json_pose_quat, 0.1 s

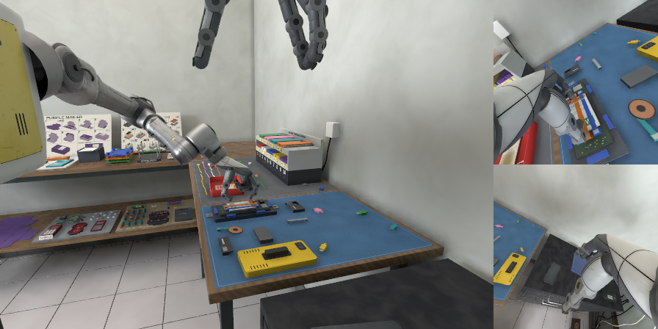R 514 -68 409, 0 0 -100, 100 0 0, 104, tips 9 -10 133, 25 112 135, 7 113 135, -11 113 131. L 498 386 46, 3 -13 -99, -98 -22 0, 32, tips 14 -17 122, 16 -83 124, 7 -47 80, -11 -43 71. Base. Camera 491 -381 364, 4 97 -25, 100 -4 -2
{"right": {"position": [0.514, -0.068, 0.409], "rotation": [0.000, 0.707, 0.707, -0.001], "gripper": 0.104, "thumb": [0.009, -0.010, 0.133], "index": [0.025, 0.112, 0.135], "middle": [0.007, 0.113, 0.135], "ring": [-0.011, 0.113, 0.131]}, "left": {"position": [0.498, 0.386, 0.046], "rotation": [0.044, 0.778, -0.625, 0.054], "gripper": 0.032, "thumb": [0.014, -0.017, 0.122], "index": [0.016, -0.083, 0.124], "middle": [0.007, -0.047, 0.080], "ring": [-0.011, -0.043, 0.071]}, "base": [0.000, 0.000, 0.000]}

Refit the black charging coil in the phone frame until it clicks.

{"right": {"position": [0.514, -0.067, 0.409]}, "left": {"position": [0.498, 0.377, 0.058], "rotation": [0.045, 0.738, -0.672, 0.052], "gripper": 0.028, "thumb": [0.014, -0.019, 0.122], "index": [0.016, -0.081, 0.123]}}
